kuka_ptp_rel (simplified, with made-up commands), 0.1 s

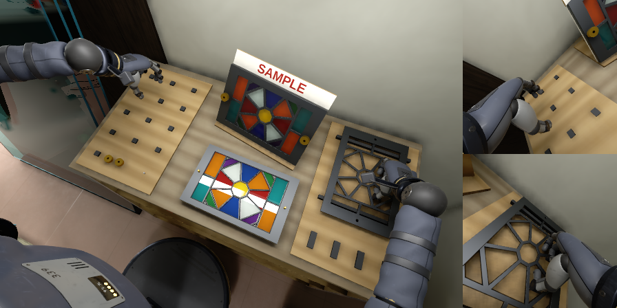R joints 51 46 -40 64 60 -58 -4, 676 -409 13, 0 0 -100, 99 16 0, 28, tips 16 18 106, 16 77 108, 6 43 74, -10 40 66, -21 39 59. L joints 92 68 -97 112 61 -60 52, 550 304 113, 0 0 -100, -100 3 0, 61, tips 15 -10 124, 23 -87 126, 6 -86 125, -10 -40 66, -21 -39 59. Torso joints 672. Base. Camera 270 -194 708, 34 25 -91, 54 -84 -3

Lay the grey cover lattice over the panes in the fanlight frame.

L: GRIP(41.6)
L: SET_thumb({thumb_x 0.0, thumb_y -2.4, thumb_z -0.1})
L: SET_index({index_x 0.0, index_y 4.6, index_z -0.1})
L: SET_middle({middle_x 0.0, middle_y 4.4, middle_z -0.3})
